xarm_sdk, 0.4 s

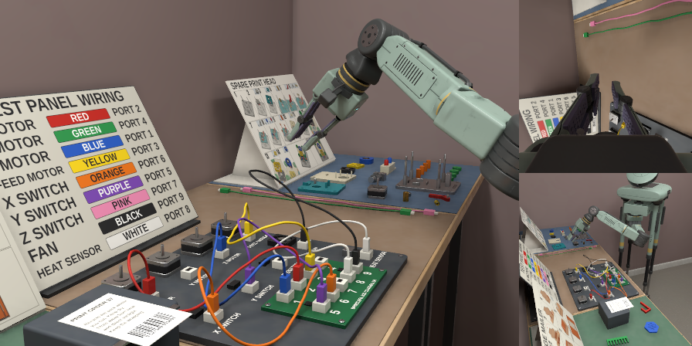R 715 -285 1021, 43 -50 -75, -59 48 -66, 21. Base. Camera 1065 800 1199, -23 -95 -22, -97 23 0
arm.set_servo_cartesian([714.8, -285.2, 1021.4, -138.8, -5.1, -133.5])
arm.set_gripper_position(148)
base.move(0.0, 0.0, 0.0)

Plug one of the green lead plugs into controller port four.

arm.set_servo_cartesian([714.6, -338.9, 1010.1, -129.5, 17.3, -154.1])
